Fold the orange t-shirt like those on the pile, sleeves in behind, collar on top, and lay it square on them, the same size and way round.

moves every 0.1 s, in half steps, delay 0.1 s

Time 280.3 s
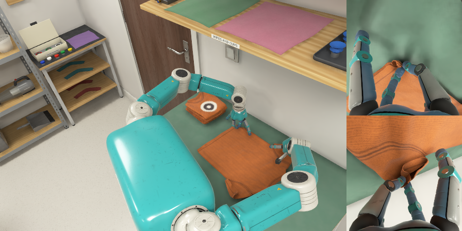C543 R599764455511577563513436576000t500495625i575500622m500506628r425500622e568695359 L552771504500600500580500561000t500505624i580500620m500493623r422500621e483699519

Li501500499r502500501
Li498500501
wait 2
R498496499 L496502499i498500501
R498492499 L496498499501500498500
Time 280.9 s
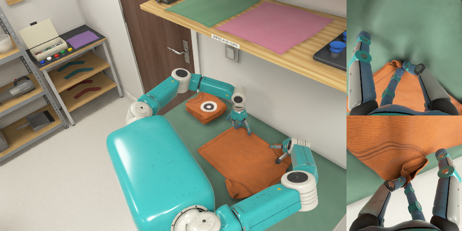C543 R599764455511577563513436576000t500495625i575500622m500506628r425500622e568695359 L551771504500600500580500561000t500505624i579500621m500493623r424500622e483699519

R497488497500498500500 L496494499503500497500
R495486496500496500500 L494490498504500495500i499500500
R494486495500496500500 L495488496504500495500
R494486495500496500500 L495486496504500495500i499500500
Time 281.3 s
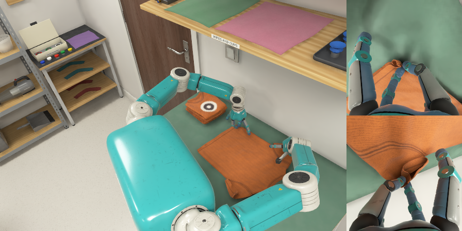C543 R599762455510577563511436576000t500495625i575500622m500506628r425500622e569694358 L551770504502600502579497561000t500505624i577500621m500493623r424500622e482698520

R492486494500496500500 L495486496504500495500i498500501
R489484491502496501500 L493486497503500493500
R488484490502494501500 L491486495503502493500
R488484490500492500500 L491486492506500492500
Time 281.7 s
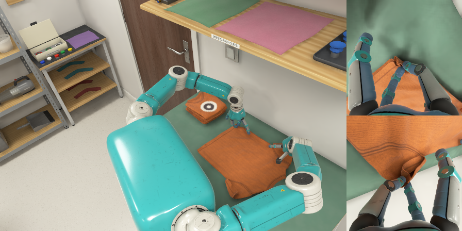C543 R597759453507576564509436576000t500495625i575500622m500506628r425500622e570692355 L550768503508600505579491560000t500505624i576500622m500493623r424500622e479696522

R484484487500492500500 L491488492508500491500
R480482484500490500500 L488488490508500491500
R475484480502488501500 L483488489507500488500
R474484479502486501500 L482488488509500486500
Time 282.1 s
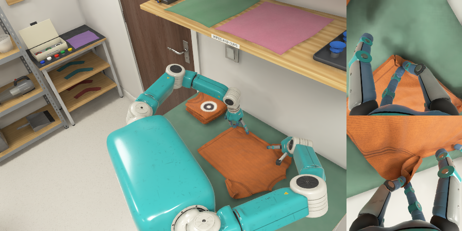C543 R593756450502576565503435576000t500495625i575500622m500506628r425500622e572690350 L548765502515598511578481559000t500505624i575500622m500493623r424500622e476694524

R471486476502486501500e507484472 L481492485509500489500
R468486476501486498500e507486472 L481492485509500489500
R468488476501486498500e507494472 L480494486509500486500
R468494476502486501500e506498474 L479494485509500486500
